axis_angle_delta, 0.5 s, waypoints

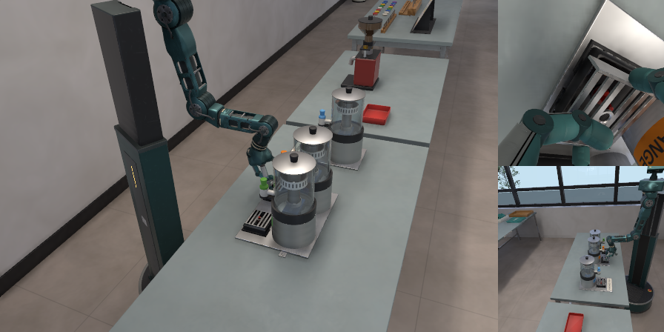R 251 -272 59, 14 -25 -96, 48 -83 29, 70, tips 0 19 124, 48 28 153, -47 27 153. Base. Camera -557 -1380 1008, 46 71 -54, 82 -57 -5

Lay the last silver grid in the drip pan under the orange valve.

position: 0.9 -1.6 0.1; rotation: -0.94 -0.16 -0.31 0.2; gripper: 5.5; thumb: 0.0 0.0 0.0; index: -2.2 -1.3 -0.3; middle: 2.2 -1.3 -0.3
base: 0.0 0.0 0.0
